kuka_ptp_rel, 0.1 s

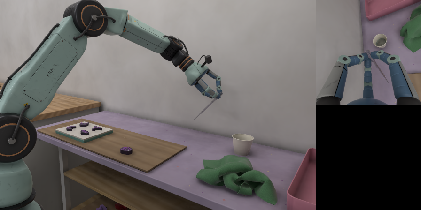R joints 8 21 77 -50 54 -124, 604 -239 199, 30 -68 -67, -66 36 -66, 5, tips 0 -9 144, 14 7 146, -6 2 144. Torso joints 149. Camera -215 -677 357, 72 65 -22, 67 -74 1

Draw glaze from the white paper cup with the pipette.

PTP_REL {A1 1.69, A2 0.69, A3 -0.43, A4 -1.19, A5 -1.64, A6 -0.33}
GRIP(0.0)
